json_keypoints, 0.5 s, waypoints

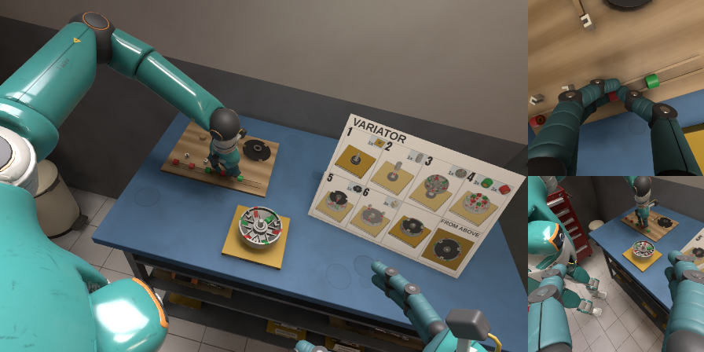R 403 -97 330, -25 83 -50, 97 25 -5, 126, tips 0 -75 146, 12 74 147, -12 74 147. L 437 404 36, 14 25 -96, 47 -87 -15, 1, tips 0 9 145, 12 -3 144, -12 -15 147. Base. Camera 217 -133 687, 37 55 -75, 90 -41 14
{"right": {"points": [432.9, -196.5, 390.3, 332.9, -115.6, 333.7, 473.9, -78.5, 326.0], "thumb": [0.0, -74.9, 145.6], "index": [11.5, 73.6, 146.7], "middle": [-11.5, 73.6, 146.7]}, "left": {"points": [420.3, 374.7, 151.5, 442.4, 395.4, 34.9, 432.6, 413.3, 38.1], "thumb": [0.0, 8.6, 144.9], "index": [11.5, -3.0, 144.2], "middle": [-11.5, -15.2, 147.1]}, "base": [0.0, 0.0, 0.000]}

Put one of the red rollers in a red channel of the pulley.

{"right": {"points": [432.6, -196.3, 390.7, 332.5, -115.4, 334.1, 473.6, -78.3, 326.4]}, "left": {"points": [419.6, 309.9, 212.0, 449.2, 335.5, 98.1, 436.9, 351.1, 100.2], "thumb": [0.0, 1.9, 141.5], "index": [11.5, -2.4, 144.7], "middle": [-11.5, -5.8, 143.6]}}
